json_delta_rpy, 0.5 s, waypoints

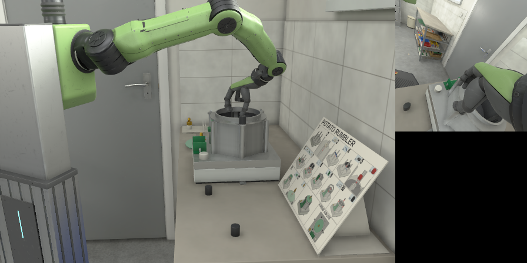R 441 -422 1045, -4 17 -99, 31 94 15, 42, tips 15 19 124, 24 76 126, 6 75 126, -10 40 66. Base. Camera -752 -857 1360, 86 42 -30, 44 -90 -2

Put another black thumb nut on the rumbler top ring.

{"arm": {"position": {"x": -97.3, "y": 42.3, "z": -166.7}, "rotation": {"roll": 2.9, "pitch": -2.4, "yaw": -16.1}, "thumb": {"thumb_x": -0.8, "thumb_y": -0.8, "thumb_z": 0.2}, "index": {"index_x": 0.1, "index_y": 0.1, "index_z": -0.1}, "middle": {"middle_x": 0.0, "middle_y": -0.1, "middle_z": 0.0}, "ring": {"ring_x": 0.0, "ring_y": 0.0, "ring_z": 0.1}}}
